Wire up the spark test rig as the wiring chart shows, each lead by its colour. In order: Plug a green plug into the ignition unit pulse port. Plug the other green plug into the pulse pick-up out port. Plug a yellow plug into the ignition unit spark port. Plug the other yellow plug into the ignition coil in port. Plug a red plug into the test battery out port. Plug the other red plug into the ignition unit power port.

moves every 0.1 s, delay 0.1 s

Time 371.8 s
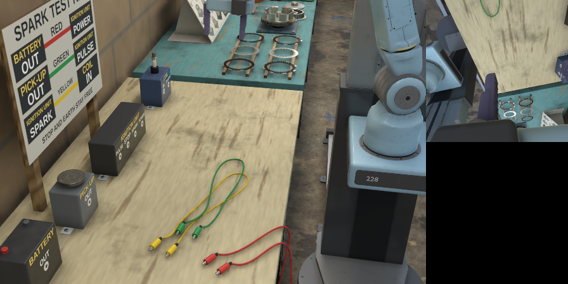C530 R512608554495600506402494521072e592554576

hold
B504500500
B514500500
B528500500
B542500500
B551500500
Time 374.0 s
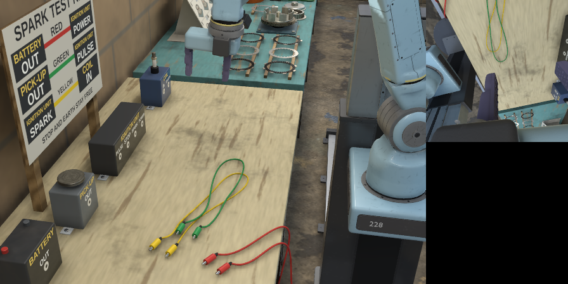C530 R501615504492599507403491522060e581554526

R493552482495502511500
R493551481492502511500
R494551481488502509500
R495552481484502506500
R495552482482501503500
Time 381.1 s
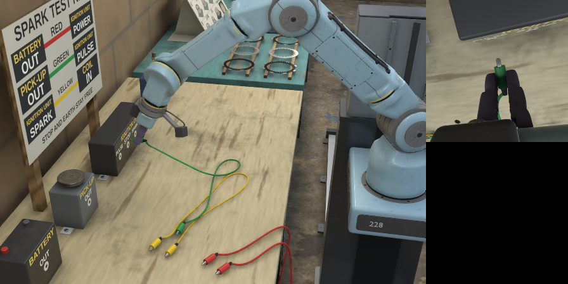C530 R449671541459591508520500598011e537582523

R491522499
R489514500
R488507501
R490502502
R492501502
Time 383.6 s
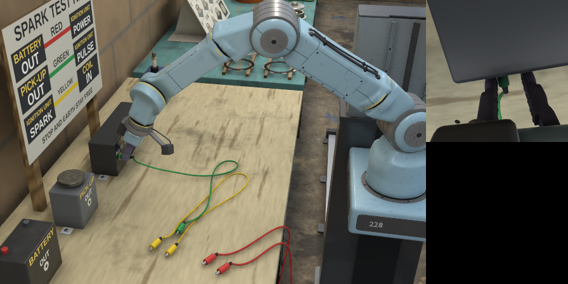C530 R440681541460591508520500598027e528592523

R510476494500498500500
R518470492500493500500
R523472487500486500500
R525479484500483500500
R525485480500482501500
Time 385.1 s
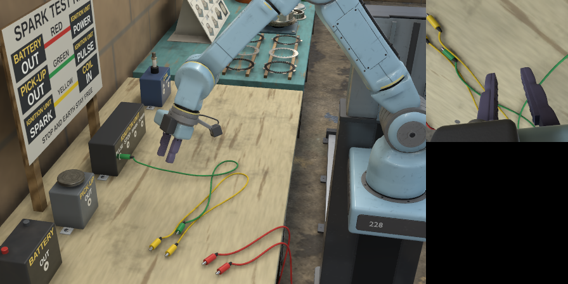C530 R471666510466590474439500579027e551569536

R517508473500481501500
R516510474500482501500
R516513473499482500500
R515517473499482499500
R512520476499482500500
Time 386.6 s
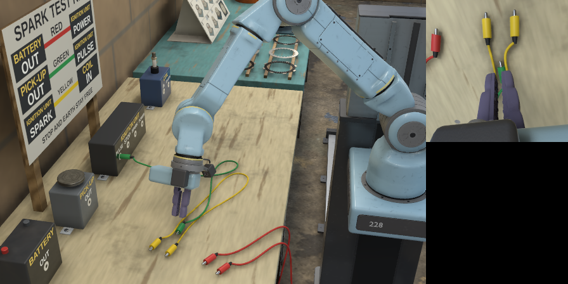C530 R477682479484590458406500535000e537581534

R490521483
R495520493
R498516497
R500508500
R500503500
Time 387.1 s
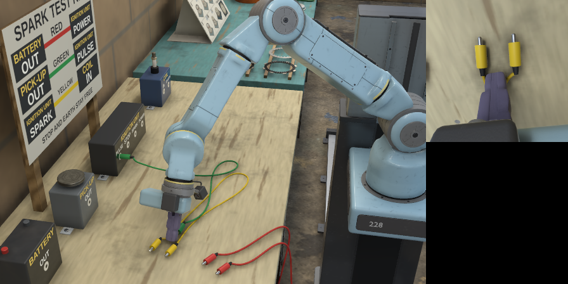C530 R473691472484590458407500536000e530590528

hold
hold
R501500500500500500520
R503500500
R505500499
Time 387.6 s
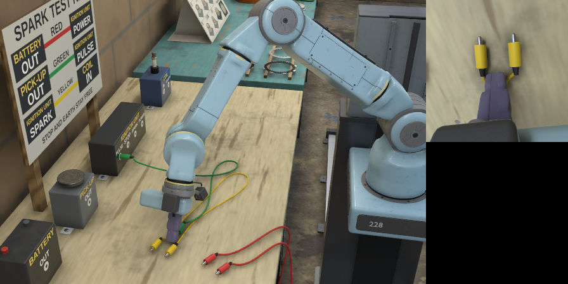C530 R473691472484590458407500536000e529590528

R506500500
R507500502
R506500506
R506500510
R505500513
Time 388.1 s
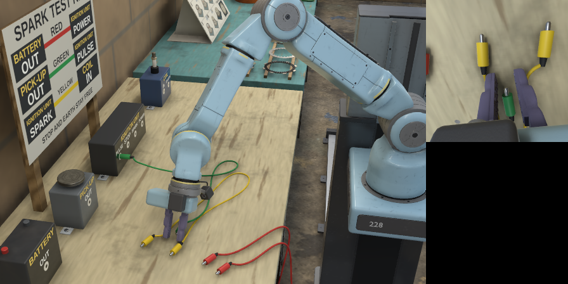C530 R477691474484590458407500536020e531588529

R505500513
R505500513
R504500512
R503500510
R502500506
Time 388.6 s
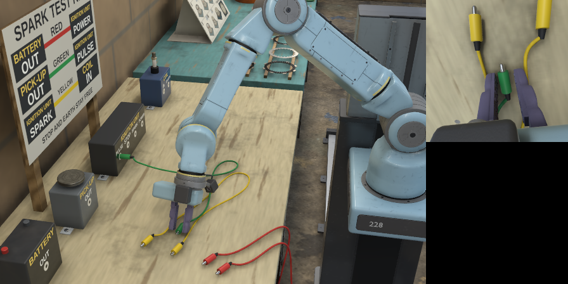C530 R479691481484590458407500536020e532587535

R501500503
hold
hold
hold
R500500500500500500480
hold
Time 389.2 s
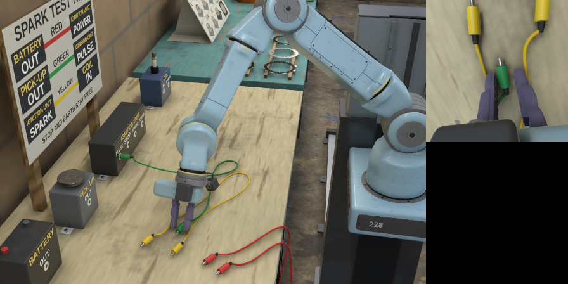C530 R480691482484590458407500536020e532586536

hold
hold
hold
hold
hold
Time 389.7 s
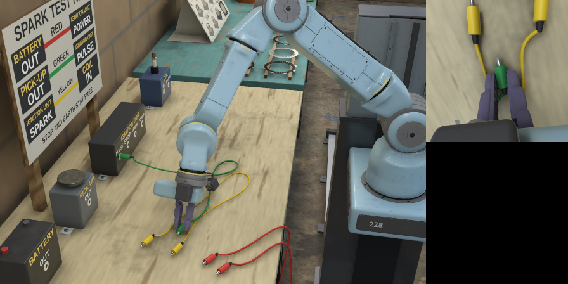C530 R480691482484590458407500536011e532586536

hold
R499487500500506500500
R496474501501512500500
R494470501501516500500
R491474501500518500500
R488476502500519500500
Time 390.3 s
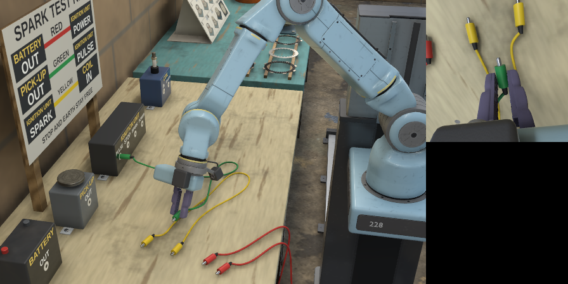C530 R478681482477590463415500553013e538580532

R487478503501519500500
R485481503501519500500
R482483503500520500500
R481486504500519500500
R480489505501519500500
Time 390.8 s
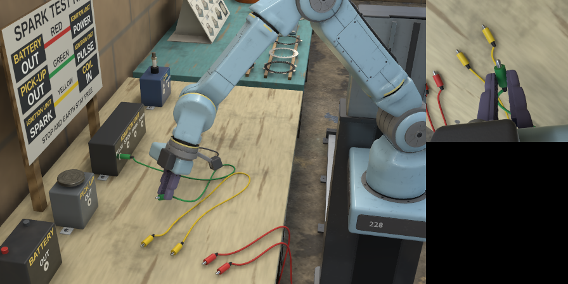C530 R469671484465590473440500580011e546573520

R479491505501519500500
R478493504501519500500
R478495505501519500500
R477497505500520500500
R476499506500520500500
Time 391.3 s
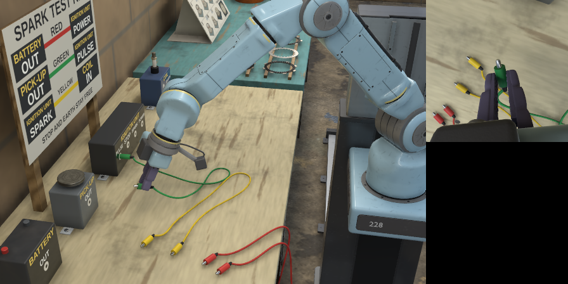C530 R458666487458590488472500596011e547576507

R476501506501519500500
R475503506501519501500
R475505506500519501500
R475507507500518500500
R477508507500517500500
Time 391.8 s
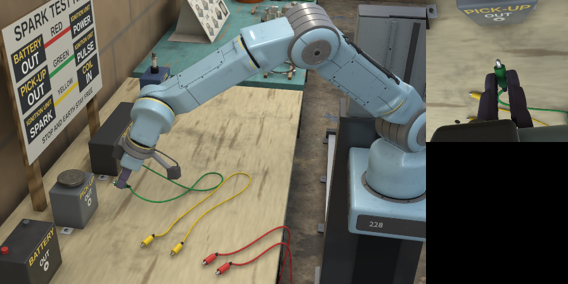C530 R444668490457590503508500600011e541587494

R486506504500510500500
R495502501
hold
hold
hold
hold
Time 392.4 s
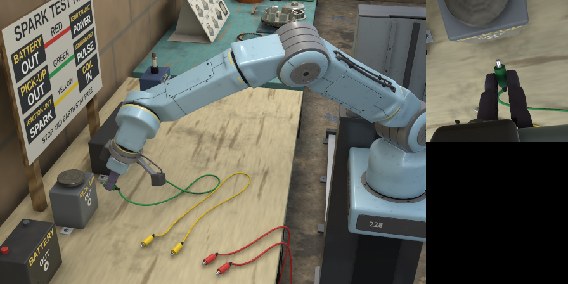C530 R439670492458590509520500598011e536594490

R513503497
R527507494
R537510492
R541515492
R541519492
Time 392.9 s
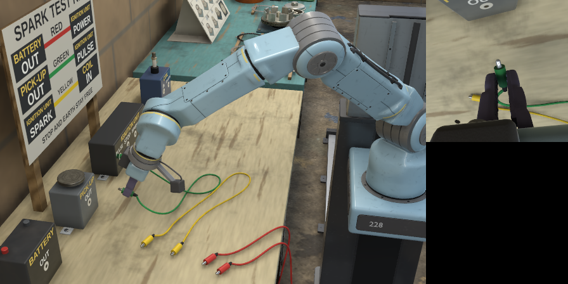C530 R451673489457590508520500598011e543589488

R538523492
R528525494
R520526496
R510523498
R504518499
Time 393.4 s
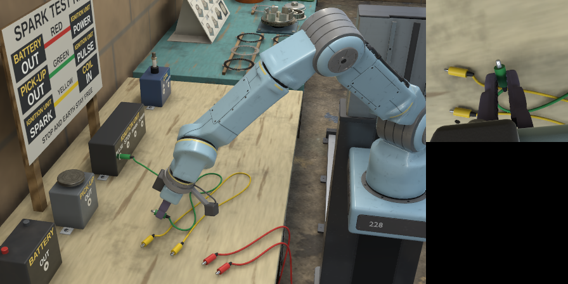C530 R467686486458590509520500598011e549586483

R501509501
hold
R501501500
hold
R500501500501500500515
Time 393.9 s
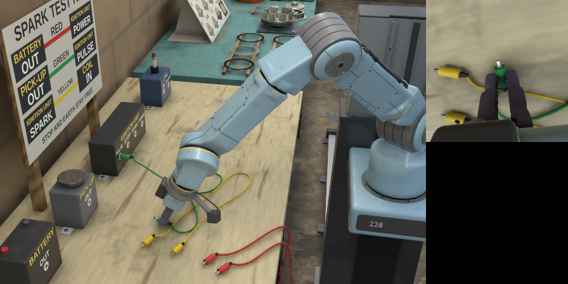C530 R468689486457590508520500598011e548587482

hold
hold
hold
hold
R499497498
R500492496
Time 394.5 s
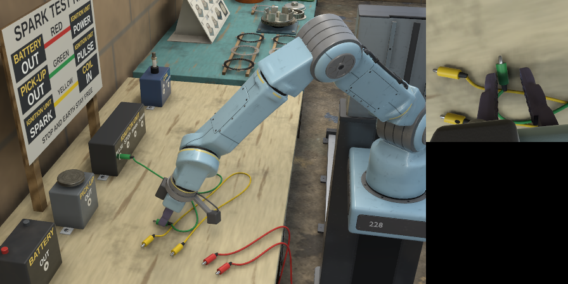C530 R468690486458590509520499598026e548588481

R503481496
R508473496500500501500
R515479496
R519492496500500501500
R512499498
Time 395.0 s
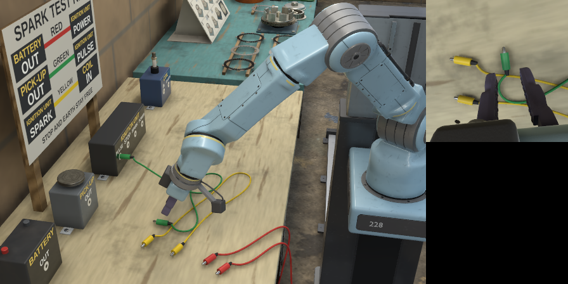C530 R471680484457590509520500598026e555582481

R504500499
hold
hold
R490506503500501500500
R480512506500503500500
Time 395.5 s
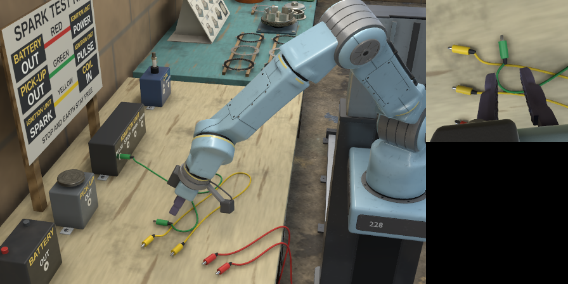C530 R474680483456589509520500598026e558581480

R481519506500503500500
R488522504500502500500
R494520502
R497516501500501500500
R500508500
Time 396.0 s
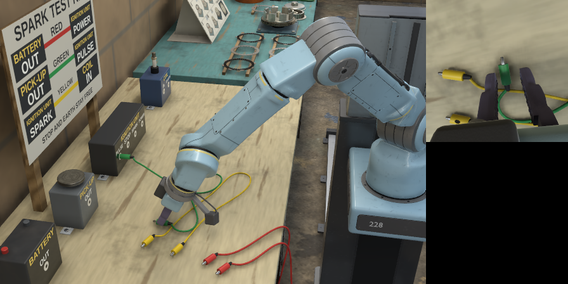C530 R467690485457590511524500597026e549589479

R500503500
hold
hold
R500500500500500500473
hold
hold
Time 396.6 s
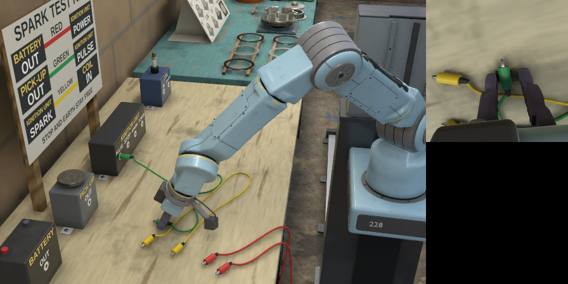C530 R467692485457589511524500597021e548590479

hold
hold
hold
hold
hold
R499485500
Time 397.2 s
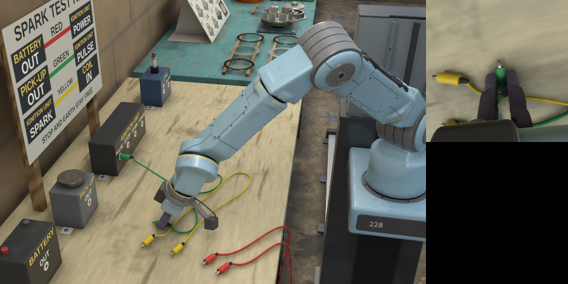C530 R467692485457589511524500597011e548590479

R497469501500499500500
R492458502
R485456503499499500500
R475460505499498499500
R466468508
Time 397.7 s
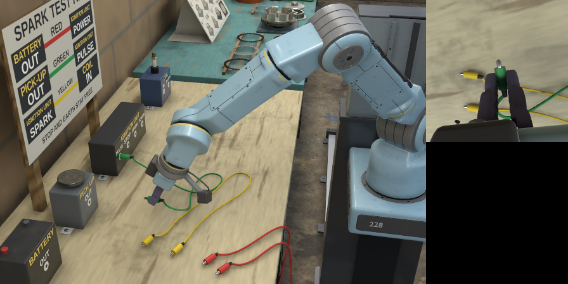C530 R462673486456589510523500597011e552584482

R459484509500498500500
R457497509
R462506509500499500500
R472509506
R485506503
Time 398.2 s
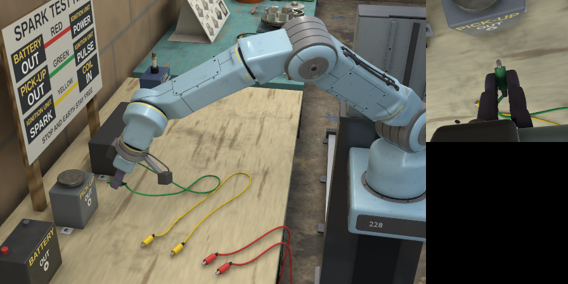C530 R441669491457590509520500598011e540591489

hold
hold
hold
R499513498
R497525497
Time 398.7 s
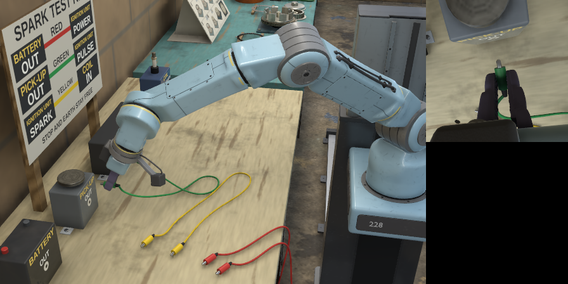C530 R439670492457590509520500598011e537594490

R493529497
R491522499500500501500
R489514501
R488507502
R490502502
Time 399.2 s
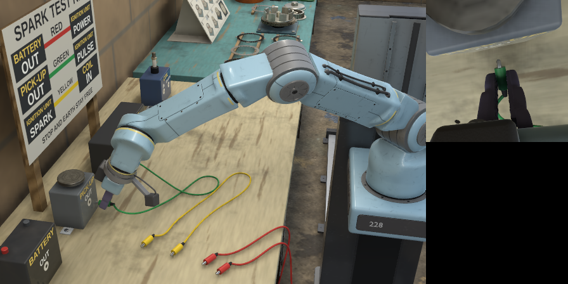C530 R434682491456589509520500598011e531602489

R492500502
R492500501
R491500501
R490500501
R489500501
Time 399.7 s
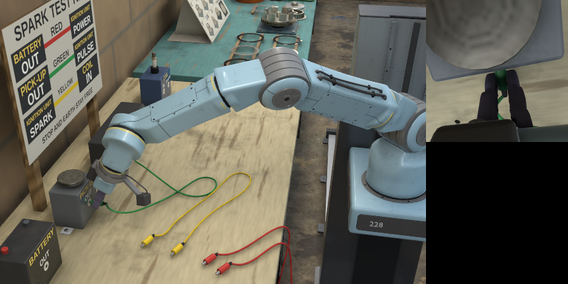C530 R430682492457590509521500598011e528607491

R490500501
hold
hold
R498500499
R502501499
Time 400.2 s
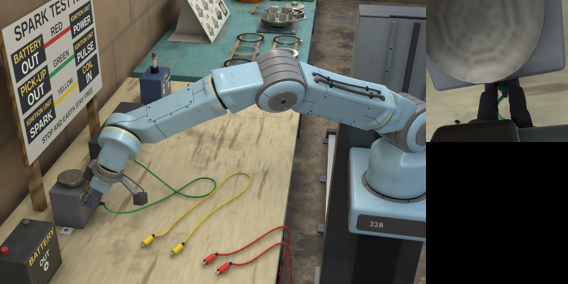C530 R429682492457590509521500598011e527609491

R502501499500499501500
hold
hold
R502500499500500499516
hold
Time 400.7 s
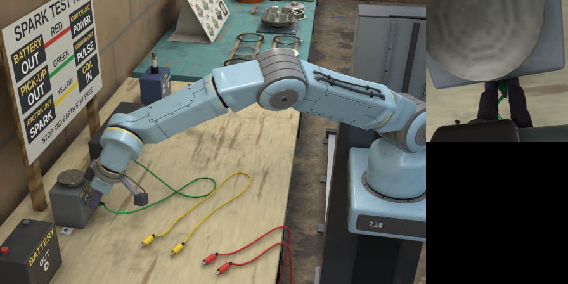C530 R429682492456589509520500598011e527607491

R501500500500500500500
R500500500
R500499499
R500496497
R504487495500499500500
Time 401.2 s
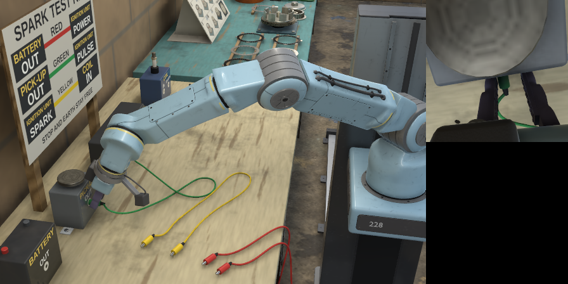C530 R429682492456590509520500598027e528607491

R511475495500496500500
R520469495500491500500
R527471492500486500500
R531478490500482499500
R532486489500481499500
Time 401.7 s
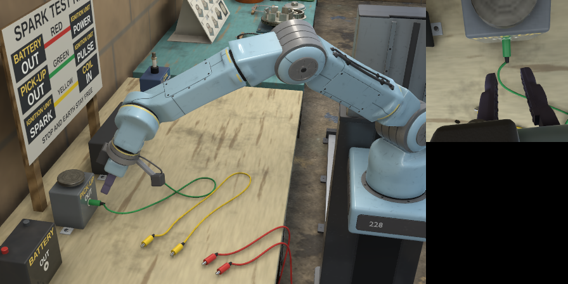C530 R439669488455589501503500600027e535594493

R532491489499481500500
R533495488499481500500
R532497489500481499500
R531500489500481499500
R531502488500480500500
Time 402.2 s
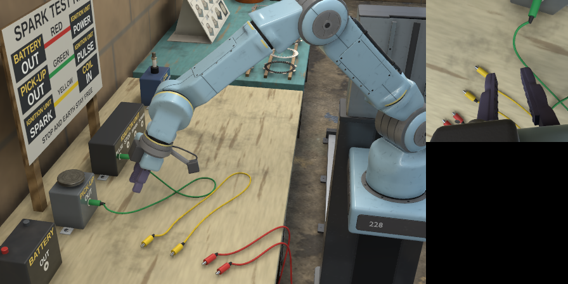C530 R457665482458590486468500595027e546578503

R532504488500480500500
R531506487500481499500
R531508487499481499500
R531512487499481499500
R530518487500481500500
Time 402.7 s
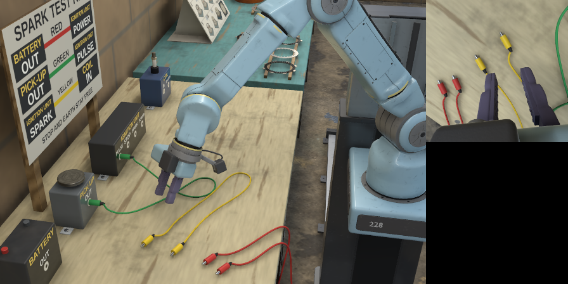C530 R474668475466590471436500577027e550572513

R525523487500482500500
R517527490500484499500
R508523494500489499500
R503511497499495500500
hold
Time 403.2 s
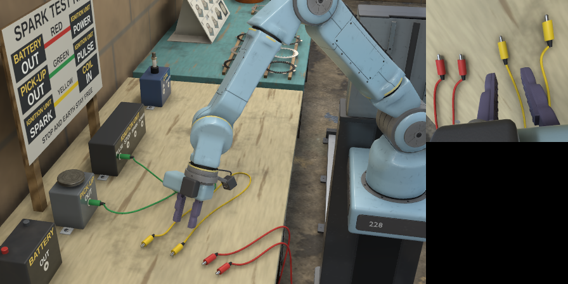C530 R483680470476590464417500556027e544576519

R500500500500500500500
hold
hold
R494506493
R488513486
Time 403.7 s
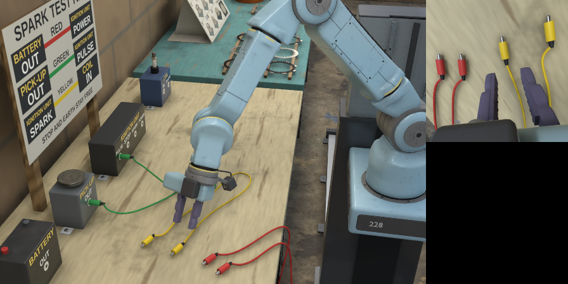C530 R483680469475590463417500556027e543576520

R488520486501501500500
R493522491
R497519495
R498515499
R500508500
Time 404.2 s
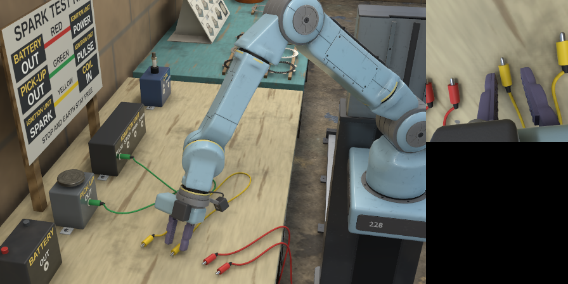C530 R479690464475590464418500557027e536584514

R500502500
hold
hold
R500500500500500500473
hold
hold
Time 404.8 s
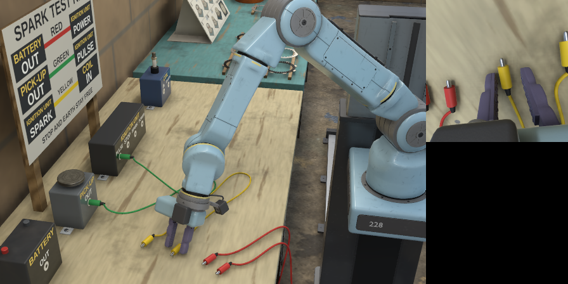C530 R479691464475590464418500557026e535585514

hold
hold
hold
hold
hold
R499486507500502500500
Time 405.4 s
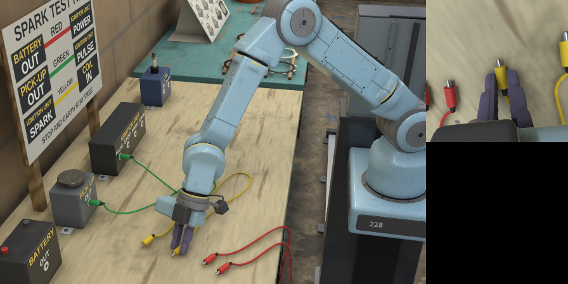C530 R479691464475590464418500557011e535585514

R498471515500504500500
R497466529500508500500
R496471539500511499500
R495477546500514499500
R495481549500515500500
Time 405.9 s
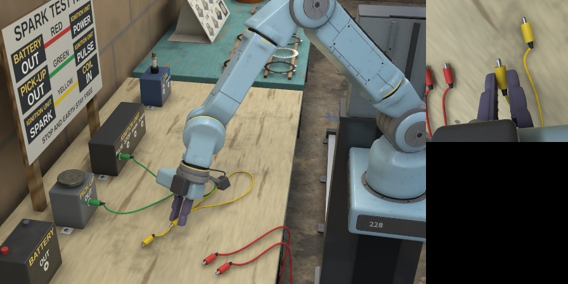C530 R478679476471590467425500566011e543576520

R494484551500516500500
R493487551500516500500
R492489552501516500500
R493491553501517499500
R493492552500517499500
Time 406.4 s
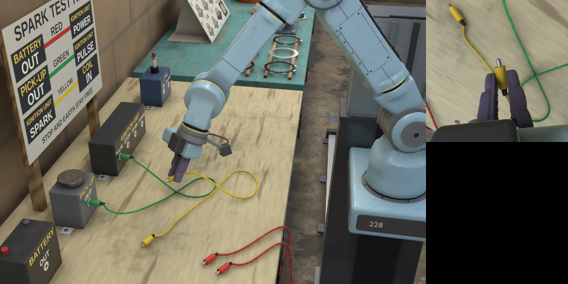C530 R474671503463590477447500585011e551569529

R492494553500518500500
R491495553500518500500
R490496553501517500500
R489497553501516499500
R488498552500517499500
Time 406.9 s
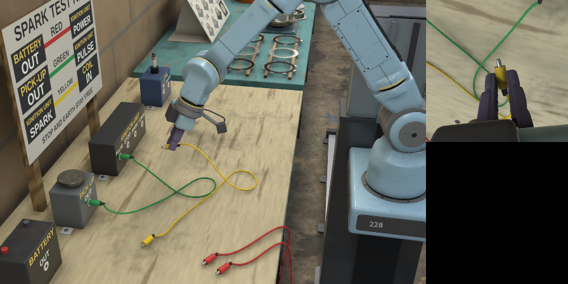C530 R470667532458590490478501598011e552568534

R487500552500516500500
R486501551501515500500
R483503549501515500500
R479505545500514500500
R478508534500511500500
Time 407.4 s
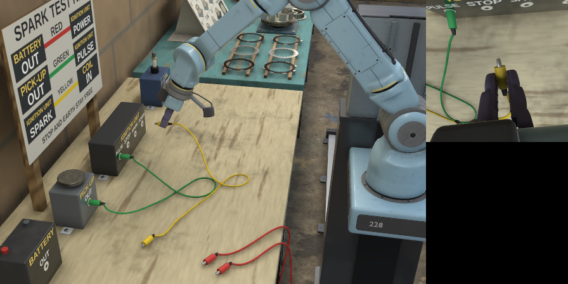C530 R462667560458591503508500600011e546573539

R480508522500508500500
R487504510
hold
hold
hold
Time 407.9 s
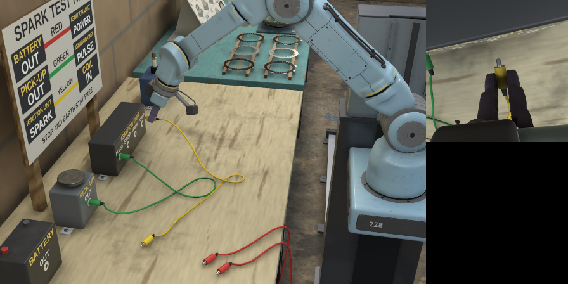C530 R454670571459591508520501598011e539580541

R499513498
R498524496501500500500
R495527496
R493521497
R491514500
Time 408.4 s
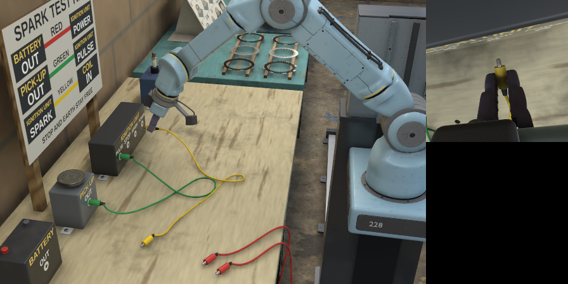C530 R453678570459591508520500598011e535584541

R489507502
R490502502
R492500501
R492500501
R492500502
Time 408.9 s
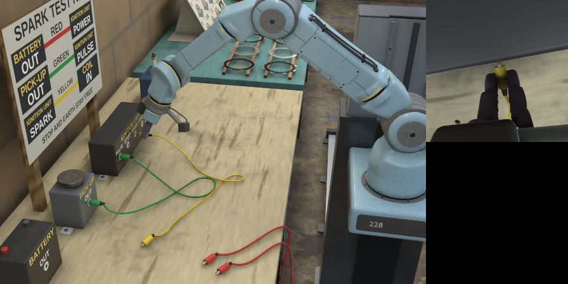C530 R448682570459591508520500598011e531589542

R490501502
R489501502
R490501502
hold
hold
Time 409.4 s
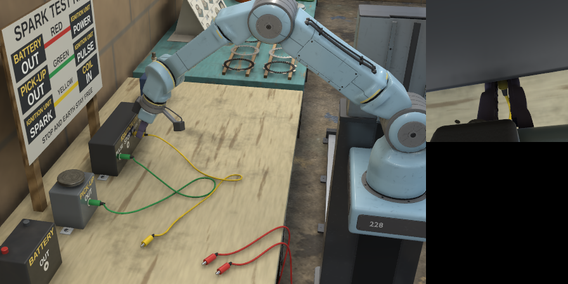C530 R445682571460591508520500598011e529591542

R498501500
R502501500
hold
hold
R502501500500500499515
